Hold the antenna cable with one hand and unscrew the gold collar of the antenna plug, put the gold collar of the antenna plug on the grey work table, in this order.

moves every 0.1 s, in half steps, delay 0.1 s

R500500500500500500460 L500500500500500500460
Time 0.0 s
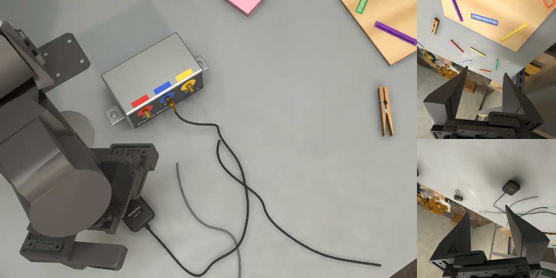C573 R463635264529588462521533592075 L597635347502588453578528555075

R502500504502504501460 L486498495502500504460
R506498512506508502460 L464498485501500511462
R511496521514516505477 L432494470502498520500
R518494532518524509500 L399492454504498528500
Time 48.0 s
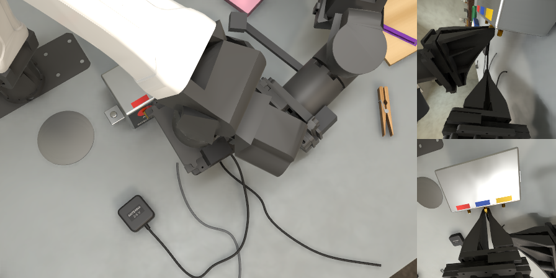C573 R483652310492598520585496553007 L498651297429527435524596514000

R503502500538498438500
R503502500538498438500
R503502500536500437500
R503500500536500437500
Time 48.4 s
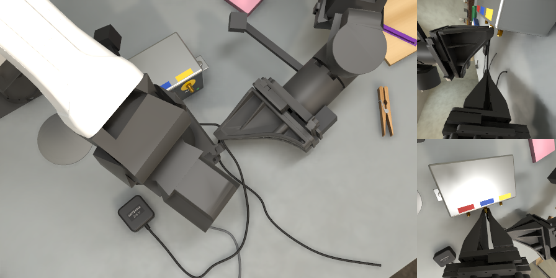C573 R483652309526587541575455548007 L498651297429527435524596514000

R503500500536500437500
R504500498537500440500
R504498498534500443500
R505498496528500451500
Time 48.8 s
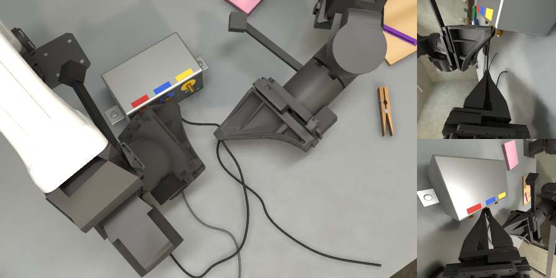C573 R483652310553562558553422534007 L498651297429527435524596514000

R505498496516502467500
hold
R506500495
hold
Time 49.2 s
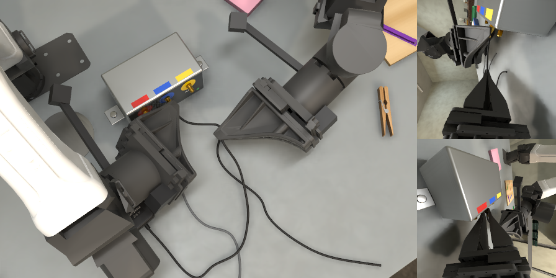C573 R483652310563543565536410524007 L498651297429527435524596514000

hold
R506500495502502494510
hold
hold
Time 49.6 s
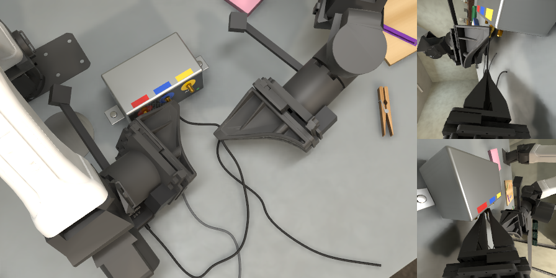C573 R483652310564542565536410523017 L498651297429527435524596514000

hold
R504498495496500499500
R501500498487500513500
R500500500478500528500
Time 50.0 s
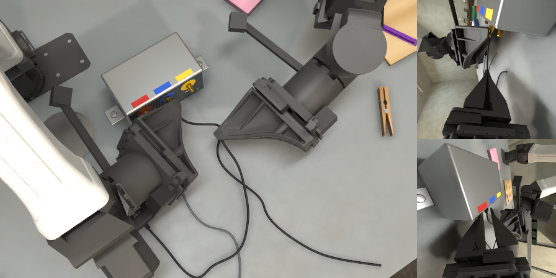C573 R484652310563542565536410523017 L498651297429527435524596514000

R499500502470500542500
R499502502467500553500
R498504499463502557500
R501504496461502561500
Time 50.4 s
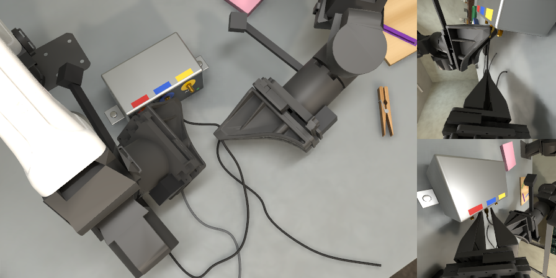C573 R483652310549566556557427537017 L498651297429527435524596514000

R502500494459502559500
R501500496459502559500
R500498497459500559500
R500498497461500561500
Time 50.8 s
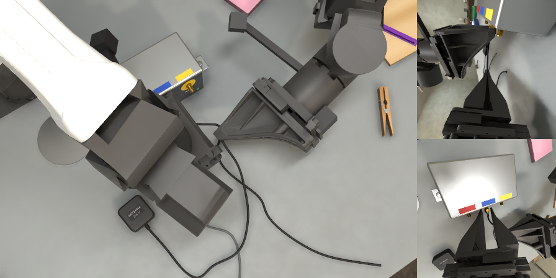C573 R483653310521590538578461550017 L498651297429527435524596514000

R498500499462500562500
R497500500462500562500
R497500500461500561500
R497498500461500561500
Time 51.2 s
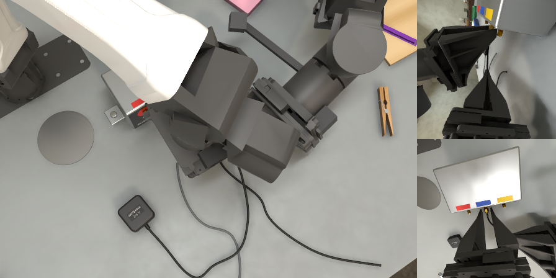C573 R483653310487598516584503554017 L498651297429527435524596514000

R497498500464500556500
R497498500470498545500
R499498502481498528500
R500498500
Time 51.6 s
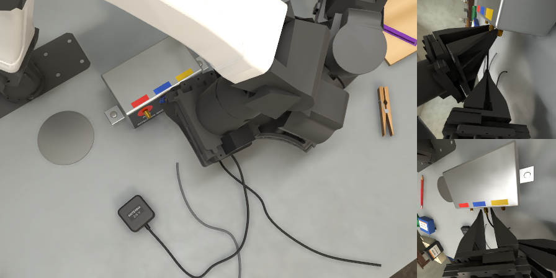C573 R482653310458591497578538550017 L498651297429527435524596514000

hold
hold
R502502501499500502489
hold
